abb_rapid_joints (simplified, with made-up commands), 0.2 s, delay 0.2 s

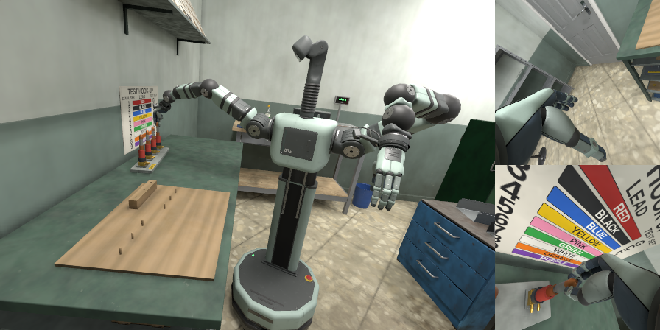R joints 160 54 -97 57 -16 -29 33, 68 -856 175, -1 -4 -100, -27 -96 4, 7, tips 13 28 105, 20 50 106, 5 47 105, -8 36 47. L joints 151 49 50 110 65 -8 -33, 504 265 243, 0 0 -100, -100 0 0, 81, tips 13 10 103, 18 -89 104, 3 -89 105, -11 -90 102. Torso joints 705. Base. Camera 1077 158 455, -87 -35 -34, -41 91 11
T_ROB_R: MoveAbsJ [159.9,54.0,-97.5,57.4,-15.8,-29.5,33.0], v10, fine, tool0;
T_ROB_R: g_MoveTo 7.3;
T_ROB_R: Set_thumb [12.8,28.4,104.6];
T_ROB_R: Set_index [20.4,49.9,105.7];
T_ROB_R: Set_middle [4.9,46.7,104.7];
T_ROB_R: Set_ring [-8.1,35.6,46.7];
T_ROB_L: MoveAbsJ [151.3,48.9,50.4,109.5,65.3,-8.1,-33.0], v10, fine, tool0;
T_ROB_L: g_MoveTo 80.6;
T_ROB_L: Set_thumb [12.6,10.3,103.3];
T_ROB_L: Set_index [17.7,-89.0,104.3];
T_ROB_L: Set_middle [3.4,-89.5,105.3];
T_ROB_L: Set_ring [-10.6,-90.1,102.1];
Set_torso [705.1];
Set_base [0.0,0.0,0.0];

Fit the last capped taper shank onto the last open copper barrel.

T_ROB_R: MoveAbsJ [159.5,54.3,-97.1,57.7,-15.6,-28.9,33.0], v10, fine, tool0;
T_ROB_R: g_MoveTo 0.0;
T_ROB_R: Set_thumb [15.7,40.2,101.1];
T_ROB_R: Set_index [18.1,39.6,101.8];
T_ROB_R: Set_middle [4.9,45.4,104.2];
T_ROB_R: Set_ring [-8.1,35.7,46.7];
Set_base [0.1,0.1,0.0];
